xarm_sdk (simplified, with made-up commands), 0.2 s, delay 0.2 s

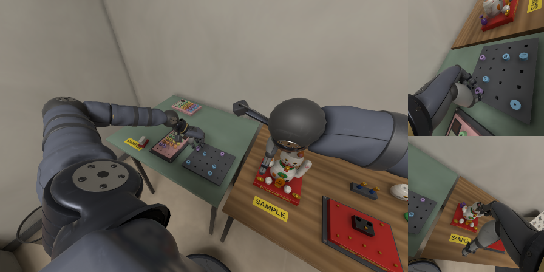R 433 85 270, 0 0 -100, 100 0 0, 96, tips 15 -12 123, 21 106 124, 4 106 125, -13 107 122, -28 104 102. L 458 414 44, 2 -1 -100, -83 55 -2, 4, tips 15 -33 124, 16 -60 125, 6 -44 70, -10 -40 62, -21 -39 56. Base. Camera 111 56 602, 53 49 -69, 67 -74 0
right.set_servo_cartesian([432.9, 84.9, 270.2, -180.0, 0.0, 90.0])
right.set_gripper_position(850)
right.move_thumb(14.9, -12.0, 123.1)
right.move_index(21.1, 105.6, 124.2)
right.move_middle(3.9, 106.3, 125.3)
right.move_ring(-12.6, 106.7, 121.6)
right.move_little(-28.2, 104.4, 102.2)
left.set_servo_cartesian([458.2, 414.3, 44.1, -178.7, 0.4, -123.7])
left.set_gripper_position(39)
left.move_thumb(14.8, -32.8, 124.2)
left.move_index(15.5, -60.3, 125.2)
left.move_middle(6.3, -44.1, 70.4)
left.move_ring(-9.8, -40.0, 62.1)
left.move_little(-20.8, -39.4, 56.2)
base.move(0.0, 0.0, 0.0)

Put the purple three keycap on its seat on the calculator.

right.set_servo_cartesian([432.8, 84.8, 270.4, -180.0, 0.0, 90.0])
left.set_servo_cartesian([425.3, 456.3, 60.3, -178.7, 0.4, -123.7])
left.set_gripper_position(0)
left.move_thumb(16.0, -47.8, 119.3)
left.move_index(17.3, -46.2, 120.0)
left.move_middle(6.4, -44.2, 66.1)
left.move_ring(-9.7, -40.4, 58.0)
left.move_little(-20.9, -40.4, 53.9)
